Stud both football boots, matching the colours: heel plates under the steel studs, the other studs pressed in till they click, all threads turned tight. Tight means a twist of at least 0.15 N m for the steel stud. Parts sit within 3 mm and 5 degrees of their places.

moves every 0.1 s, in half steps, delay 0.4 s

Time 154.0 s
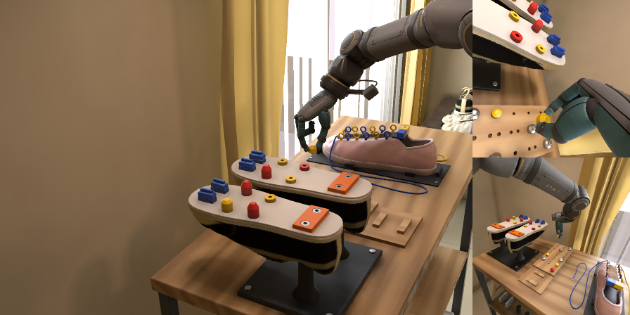C525 R531612507499600500403499476006t513526604i513551605m506538553e595544452

R445494373
R443500372
R444502371
R444502371e500486448
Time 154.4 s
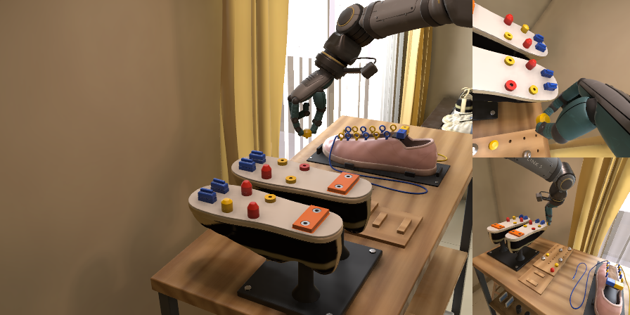C525 R526599492499600500403500476006t513526604i513551605m506538553e598536442

R445502373
R447506379
R458520405
R472534433
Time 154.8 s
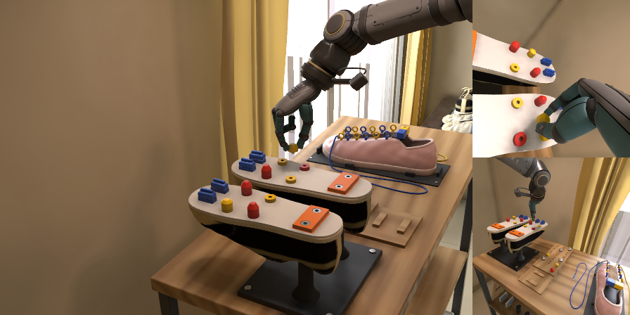C525 R518598472500600500403500476006t513526604i513551605m506538553e600531433

R487532466
R494520486
hold
hold
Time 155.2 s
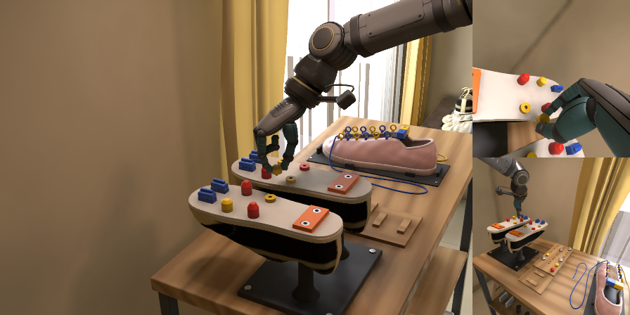C525 R509599453500600500403500476006t513526604i513551605m506538553e600530426

hold
hold
hold
hold
